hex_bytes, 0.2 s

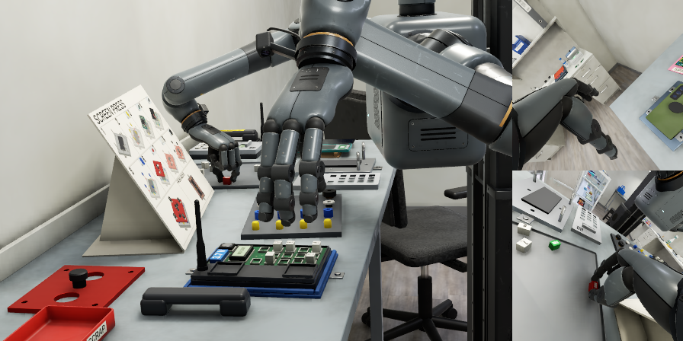R -101 433 1812, 5 100 -2, 83 -5 -56, 4, tips 17 32 123, 25 62 125, 6 44 69, -13 41 62. L 31 212 783, 1 100 -2, 41 1 91, 96, tips 17 13 122, 29 -106 123, 6 -107 125, -18 -107 121. Base. Camera 460, -1 23 97, 100 6 0

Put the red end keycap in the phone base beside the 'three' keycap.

80480F6DD800800800FFF800800800800800800800800800800800800800800800800800800000800800800800800800800800800800800800800800800
